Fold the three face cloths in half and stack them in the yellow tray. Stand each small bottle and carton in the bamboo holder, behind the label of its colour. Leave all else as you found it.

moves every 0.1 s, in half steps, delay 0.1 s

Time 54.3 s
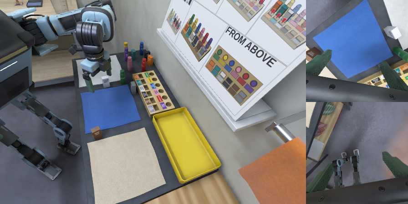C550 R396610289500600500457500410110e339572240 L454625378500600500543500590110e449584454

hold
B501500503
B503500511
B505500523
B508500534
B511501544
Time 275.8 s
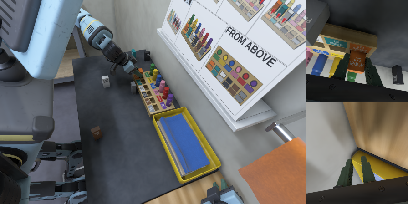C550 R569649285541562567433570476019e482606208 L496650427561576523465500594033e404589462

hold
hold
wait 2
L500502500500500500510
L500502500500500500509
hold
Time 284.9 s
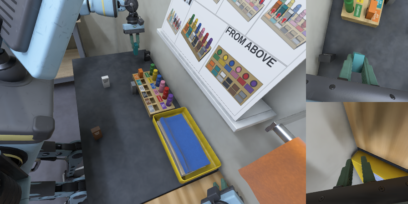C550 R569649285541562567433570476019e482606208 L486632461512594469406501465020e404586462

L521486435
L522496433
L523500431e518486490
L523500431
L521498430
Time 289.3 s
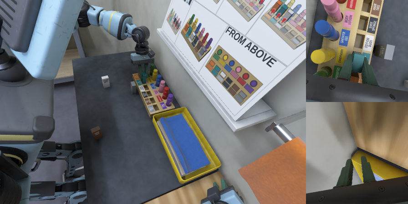C550 R569649285541562567433570476019e482606207 L500647415511594468406500467020e420587455

L500510500
L500508500
L500506500
L500506500
hold
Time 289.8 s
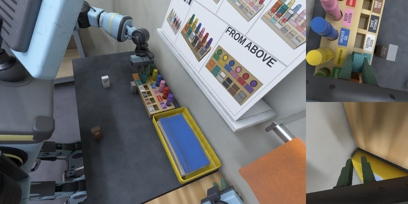C550 R569649285541562567433570476019e482606207 L500650415511594468406500467020e420588455

L500504500
L500504500
hold
L500504500
hold
L500500500
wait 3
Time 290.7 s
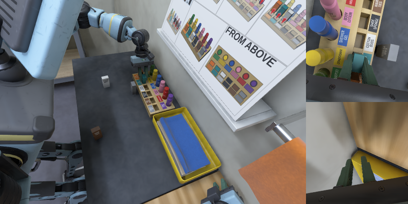C550 R569649285541562567433570476019e482606207 L500650415511594468406500467020e420589455

hold
hold
L500500500500500500510
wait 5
L501492503
L500482504
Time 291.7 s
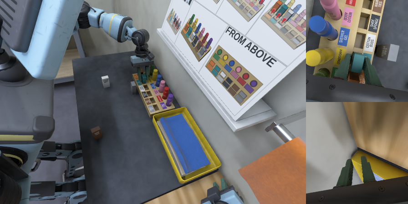C550 R569649285541562567433570476019e482606207 L500650415511594468406500467030e420589455

L497468505
L492460505500504500500
L483466504500512500500
L475478498500522500500
L469488497500530500500
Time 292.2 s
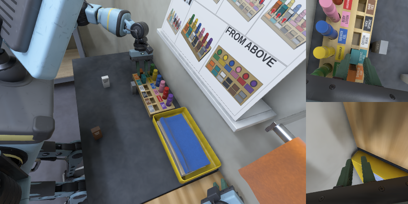C550 R569649285541562567433570476019e482606207 L497642416509594467404500472030e418586455

L463494495500534500500
L461496494500536500500
L461496494500536500503
L460498496499536502500e487498506
L460496496499536502500e488492504
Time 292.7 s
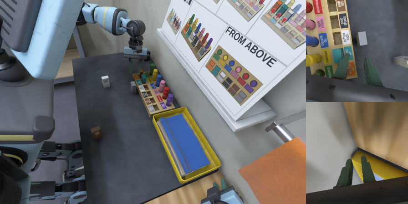C550 R569649285541562567433570476019e482606207 L487640414499594466400500505033e415587457

L460496496500536500500e488494504
L460496496500534500500e490502505
L462496497500534500500
L462496497500536500500
L461496494501536503500
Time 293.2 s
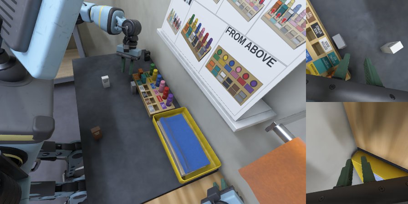C550 R569649285541562567433570476019e482606208 L476639414488594469408501538033e411587459

L461496494501536503500
L462496497500536500500
L461496498500536500500
L461496498500536500500e492494502
L462498497500534500500
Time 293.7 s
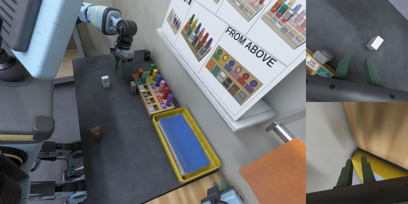C550 R569649285541562567433570476019e482606208 L465638412477594475426500567033e409587460

L462496497500534500500
L462498497499536502505
L463498498499532502500
L463502498500528500500
L464508496500520500500
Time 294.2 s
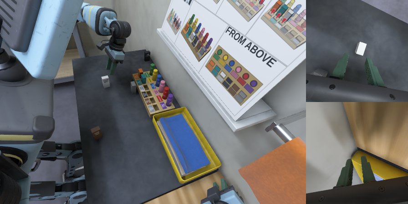C550 R569649285541562567433570476019e482606208 L455638412470594483451500587038e406587461

L468514494499510502500
L475514494
L483512496500502500500
hold
hold
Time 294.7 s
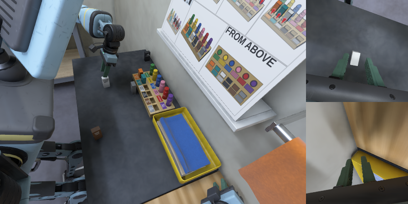C550 R569649285541562567433570476019e482606208 L448641411469594486458500591038e402589463

L500500500
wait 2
L500506500e501494498
L501512498
L501522498
L501532498500498500500
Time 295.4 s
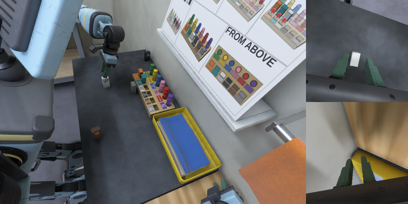C550 R569649285541562567433570476019e482606208 L448642410469594486458500591038e402588463

L500536500
L500536500
L500528500
L501516498
L500506500
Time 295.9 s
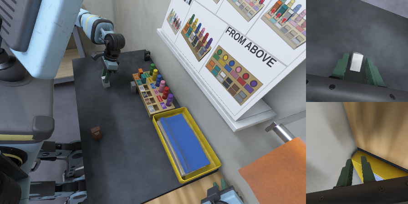C550 R569649285541562567433570476019e482606208 L448651410469594485457500590038e402592463

L500502500
hold
L500500500500500500496
hold
L500500500500500500496
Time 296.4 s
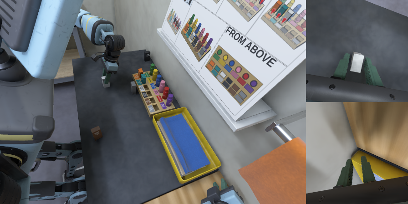C550 R569649285541562567433570476019e482606208 L448652410469594485457500590034e403593463

hold
L500500500500500500496
hold
L500500500500500500496
hold
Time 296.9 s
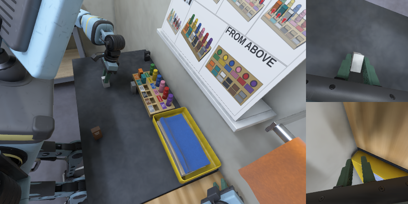C550 R569649285541562567433570476019e482606208 L448652410469594485457500590021e403593463

L500500500500500500496
hold
L500500500500500500496
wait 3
L500492500
L502482501
L507470500500496500500
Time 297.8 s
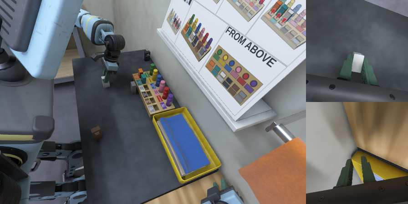C550 R569649285541562567433570476019e482606208 L448651410469594485457500590020e402593463

L514462497500490500500
L525462495502480501500e512478493
L534466496501470503500e515476491
L541470495500466500500
L541472495500466500500
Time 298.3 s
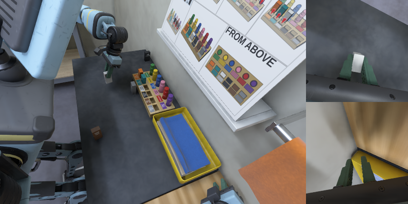C550 R569649285541562567433570476019e482606207 L454642409471594481444499583020e404588462

L541472495500466500500
L544472495500464500500
L542472494500464500500
L542476494501466498500
L544482495501466498500
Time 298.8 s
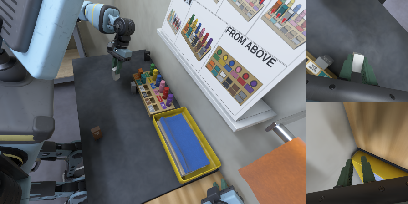C550 R570649285541562567433570476019e482606207 L465634408479594473420499560020e409585460

L542490494500464500500e515490491
L543496492500464500500e515490491
L546500491500464500500e515490491
L546500491501466498500
L543500492501466498500
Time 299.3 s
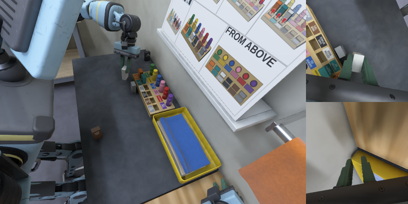C550 R569649285541562567433570476019e482606207 L477631406489594467405499530020e413582457

L543500492500464500500
L545500493498464499500
L545500493501466498500
L543500492500466500500
L545500493500464500500
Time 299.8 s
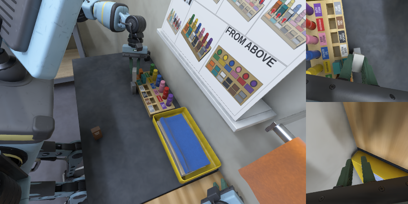C550 R569649285541562567433570476019e482606208 L489631404501594466400500497020e418581454

L544502495501466498500
L543508497501472498500e520490484
L538516501500478500500
L531524503500486500500
L523532505
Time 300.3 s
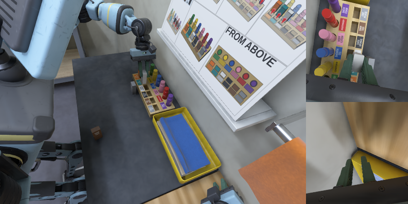C550 R569649285541562567433570476019e482606208 L501633402510594468405500469020e424580450

L513534506
L503532502
L500522500
L500514500
L500506500
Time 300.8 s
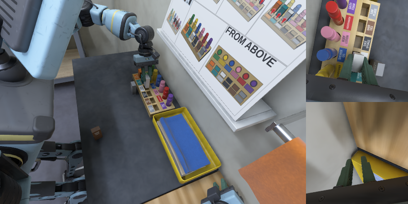C550 R569649285541562567433570476019e482606207 L504641403511594468406500467020e426584450

hold
hold
L500500500
L500504500
L498508499
L498510499
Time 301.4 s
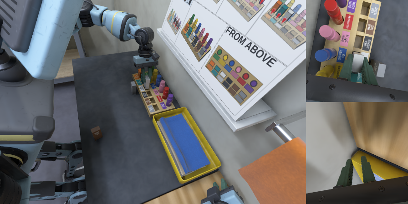C550 R569649285541562567433570476019e482606207 L504643403511594468406500467020e427584450

L500512500
L500512500
L500512500
L498512499499500497500
L500512500
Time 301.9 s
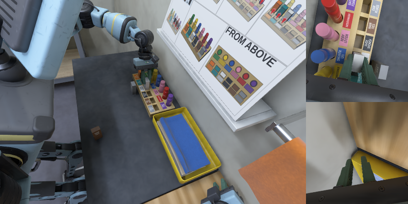C550 R569649285541562567433570476019e482606207 L504646403511594468406500467020e427586450

L499510502500500500500
L499510502
L500510500
L500510500
L500510500
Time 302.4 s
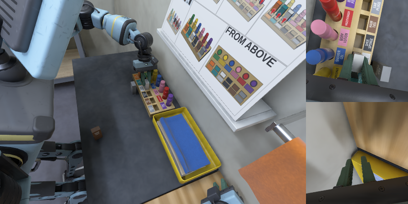C550 R569649285541562567433570476019e482606207 L504649403512594468406500467020e427587450

L500508500
L500504500
L500500500
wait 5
L500500500500500500510
hold
hold
